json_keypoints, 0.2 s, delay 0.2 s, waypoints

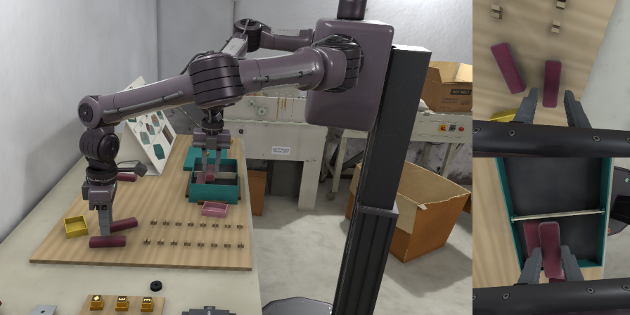R 400 88 111, 0 0 -100, -96 -27 0, 28. L 556 422 71, 0 0 -100, -40 92 0, 38. Base. Camera 85 1108 592, 21 -90 -38, -97 -25 6
{"right": {"points": [399.8, 87.9, 231.0, 422.5, 94.9, 111.0, 376.7, 82.0, 111.0]}, "left": {"points": [555.7, 422.2, 191.4, 544.3, 448.4, 71.4, 567.3, 395.6, 71.5]}, "base": [0.0, 0.0, 0.000]}

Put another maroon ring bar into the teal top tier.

{"right": {"points": [399.4, 88.7, 209.0, 421.0, 94.6, 89.1, 378.3, 82.2, 89.0]}, "left": {"points": [554.5, 421.8, 191.0, 543.7, 448.2, 70.9, 566.7, 395.4, 71.0]}, "base": [-0.1, -0.2, 0.000]}
